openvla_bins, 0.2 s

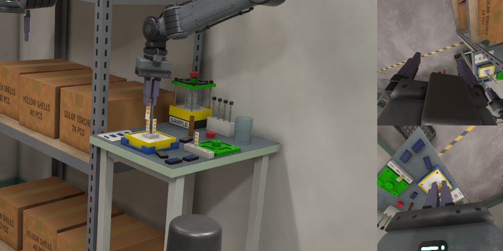R -112 -71 1817, -12 96 24, -94 -4 -33, 11. L -551 -274 1925, -8 96 25, 97 1 25, 94. Base. Camera 1339, 8 -96 -25

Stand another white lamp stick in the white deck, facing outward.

120 127 135 132 59 113 19 128 128 128 128 128 128 255 128 128 128
